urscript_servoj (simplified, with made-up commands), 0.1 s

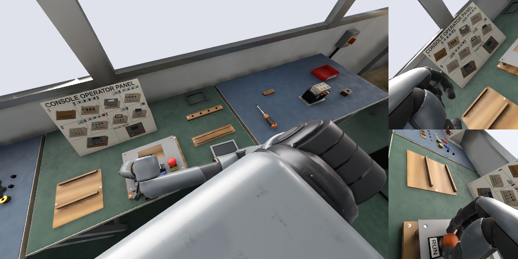R joints 13 20 -68 110 -3 -64 38, 382 92 78, 2 0 -100, 77 64 2, 19, tips 16 29 123, 25 65 124, 6 64 123, -14 43 56. L joints 49 129 -72 138 109 -22 -9, 418 392 292, 0 0 -100, -91 42 0, 19, tips 18 -21 108, 26 -70 109, 6 -44 75, -13 -40 67. Torso joints 824. Base. Head -33 57. Camera 106 -39 715, 46 -29 -84, -54 -84 0
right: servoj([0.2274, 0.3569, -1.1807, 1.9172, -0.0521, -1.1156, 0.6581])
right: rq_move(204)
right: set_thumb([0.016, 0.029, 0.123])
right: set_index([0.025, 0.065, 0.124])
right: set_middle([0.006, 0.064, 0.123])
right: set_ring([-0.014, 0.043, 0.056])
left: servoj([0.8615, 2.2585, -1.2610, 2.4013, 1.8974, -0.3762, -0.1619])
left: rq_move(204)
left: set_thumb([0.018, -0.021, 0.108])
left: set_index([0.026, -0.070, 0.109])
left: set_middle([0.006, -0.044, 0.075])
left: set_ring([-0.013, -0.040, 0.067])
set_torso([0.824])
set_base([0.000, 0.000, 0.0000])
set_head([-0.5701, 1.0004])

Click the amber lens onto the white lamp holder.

right: servoj([0.2270, 0.3566, -1.1820, 1.9112, -0.0445, -1.1208, 0.6556])
right: rq_move(243)
right: set_thumb([0.019, 0.047, 0.117])
right: set_index([0.024, 0.056, 0.122])
right: set_middle([0.006, 0.057, 0.121])
right: set_ring([-0.013, 0.043, 0.056])
left: servoj([0.8637, 2.2546, -1.2604, 2.3958, 1.9017, -0.3809, -0.1648])
left: rq_move(203)
left: set_thumb([0.018, -0.022, 0.108])
left: set_middle([0.006, -0.044, 0.074])
set_base([0.000, 0.000, 0.0003])
set_head([-0.5686, 1.0002])
